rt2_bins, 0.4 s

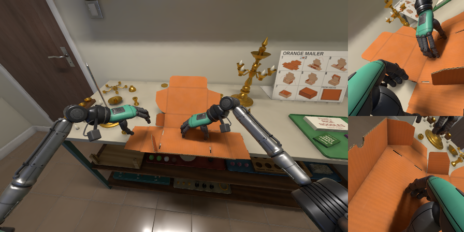R 523 -37 836, 1 1 -100, 10 99 1, 87, tips 14 -4 124, 21 98 125, 4 97 125, -12 99 122, -28 99 105. L 488 202 915, 25 -23 -94, -61 72 -34, 68, tips 15 -6 125, 22 -89 126, 4 -89 125, -12 -89 122, -28 -90 109. Base. Head 7 33. Camera 148 11 1288, 75 9 -66, 11 -99 -2

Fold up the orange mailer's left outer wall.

0 128 128 128 128 128 128 25 128 128 128 128 128 128 128 128 128 128 128 128 128 128 128 74 153 114 114 104 87 48 128 128 128 128 128 128 128 128 128 128 127 128 128 126 127 128 128 128 128 128
